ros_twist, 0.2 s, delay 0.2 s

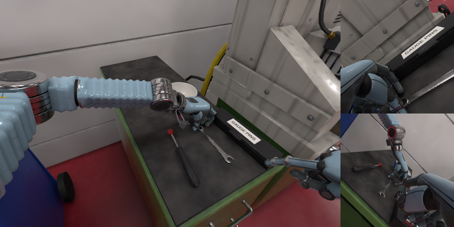R 412 -202 110, 12 1 -99, 64 76 9, 0, tips 34 119 86, 32 167 127, 6 63 69, -9 58 63, -21 58 57. L 624 52 17, -2 2 -100, -79 61 3, 36, tips 16 -65 127, 25 -120 127, 7 -114 127, -9 -63 69, -21 -60 60. Camera 165 25 464, 72 22 -66, 30 -96 0

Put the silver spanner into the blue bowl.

right_twist: {linear: {x: 0.000, y: 0.000, z: 0.000}, angular: {x: 0.00, y: 0.00, z: 0.00}}
right_gripper: {position: 0.000}
right_thumb: {thumb_x: 0.000, thumb_y: 0.000, thumb_z: 0.000}
right_index: {index_x: 0.000, index_y: 0.000, index_z: 0.000}
right_middle: {middle_x: 0.000, middle_y: 0.000, middle_z: 0.000}
right_ring: {ring_x: 0.000, ring_y: 0.000, ring_z: 0.000}
right_little: {little_x: 0.000, little_y: 0.000, little_z: 0.000}
left_twist: {linear: {x: -0.018, y: -0.012, z: -0.001}, angular: {x: -0.01, y: -0.01, z: -0.18}}
left_gripper: {position: 0.033}
left_thumb: {thumb_x: 0.000, thumb_y: 0.000, thumb_z: 0.000}
left_index: {index_x: 0.005, index_y: 0.006, index_z: 0.004}
left_middle: {middle_x: 0.000, middle_y: 0.000, middle_z: 0.000}
left_ring: {ring_x: 0.000, ring_y: 0.000, ring_z: 0.000}
left_little: {little_x: 0.001, little_y: 0.000, little_z: 0.007}
